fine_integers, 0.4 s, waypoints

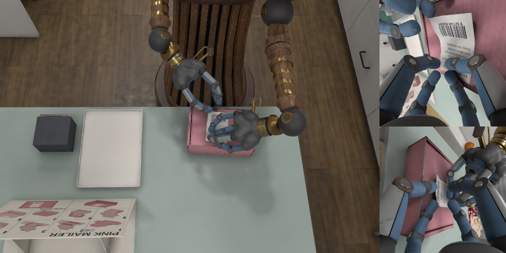R 481 -43 964, 65 64 -40, 76 -55 34, 38, tips 0 -29 179, 28 0 179, 0 29 179, -28 1 179. L 592 -37 942, -13 -74 -66, -60 59 -54, 19, tips 0 19 178, 19 0 179, 0 -19 179, -18 0 178. Base. Camera 1035 -171 2040, -40 4 -92, 2 100 4
48071,-4287,96364,-20573,-13524,-15810,3752,0,-2857,17891,2822,-22,17857,-40,2855,17915,-2815,145,17859,59151,-3691,94213,7427,-24599,10293,1917,0,1930,17797,1945,0,17863,10,-1947,17879,-1838,-13,17818,0,0,0

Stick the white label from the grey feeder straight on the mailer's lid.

46126,-7070,96686,-19106,-13570,-15702,3808,0,-2890,17901,2812,-14,17878,-26,2924,17942,-3089,-97,17957,58936,-3730,93113,7465,-24565,10142,3660,0,3675,18495,1941,-7,17851,13,-1945,17870,-5091,335,18819,-14,7,0
